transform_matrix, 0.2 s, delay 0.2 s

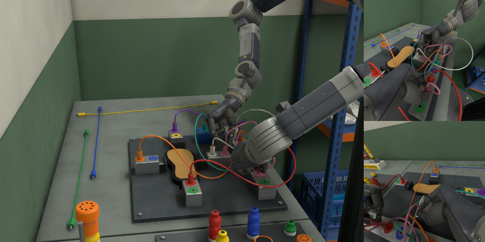R 356 172 82, -22 64 -74, 96 26 -6, 0, tips 20 36 124, 16 57 125, 7 45 63, -11 43 56, -22 42 51. L 264 288 71, -40 -48 -78, -82 57 7, 0, tips 12 -37 124, 17 -58 126, 7 -45 62, -10 -43 56, -22 -42 51. Base. Camera 342 1270 593, 11 -92 -38, -99 -12 0
right matrix: -0.155 0.964 -0.217 0.356 0.722 0.261 0.641 0.172 0.675 -0.057 -0.736 0.082; gripper: 0.000; thumb: 0.020 0.036 0.124; index: 0.016 0.057 0.125; middle: 0.007 0.045 0.063; ring: -0.011 0.043 0.056; little: -0.022 0.042 0.051
left matrix: -0.414 -0.818 -0.399 0.264 -0.667 0.571 -0.479 0.288 0.619 0.068 -0.782 0.071; gripper: 0.000; thumb: 0.012 -0.037 0.124; index: 0.017 -0.058 0.126; middle: 0.007 -0.045 0.062; ring: -0.010 -0.043 0.056; little: -0.022 -0.042 0.051
base: 0.000 0.000 0.000

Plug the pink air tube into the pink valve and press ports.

right matrix: -0.155 0.965 -0.211 0.358 0.728 0.256 0.636 0.171 0.667 -0.056 -0.743 0.074; thumb: 0.015 0.044 0.122; index: 0.016 0.050 0.123; middle: 0.006 0.044 0.066; ring: -0.011 0.042 0.059; little: -0.021 0.041 0.053
left matrix: -0.413 -0.817 -0.402 0.263 -0.671 0.571 -0.473 0.289 0.616 0.074 -0.784 0.066; thumb: 0.021 -0.073 0.104; index: 0.024 -0.020 0.103; ring: -0.010 -0.044 0.055
